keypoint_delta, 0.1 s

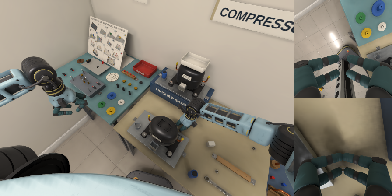R 226 687 294, 0 100 1, 86 0 50, 0, tips 19 -7 108, 19 6 108, -19 10 109, -19 -10 109. L -317 456 270, 0 100 0, 90 0 44, 14, tips 19 15 109, 19 -15 109, -19 -15 109, -19 15 109. Base. Camera 1493, 0 81 59, 100 0 0

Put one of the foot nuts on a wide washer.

R500446498497501498505501502t500501500i500499500m500498499r500502499 L500500500504500502496500498t500500500i500500500m500500500r500500500 B500500500
